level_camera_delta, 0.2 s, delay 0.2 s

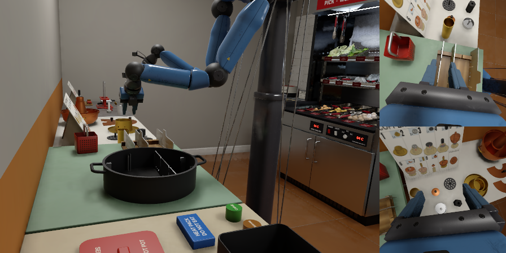R -313 119 1692, -61 79 5, -19 -21 96, 94. L -259 216 1306, -22 79 58, 93 0 36, 32. Base. Camera 1210, 1 21 98, 100 -4 0

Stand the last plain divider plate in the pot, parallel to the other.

R499543500 L500544500
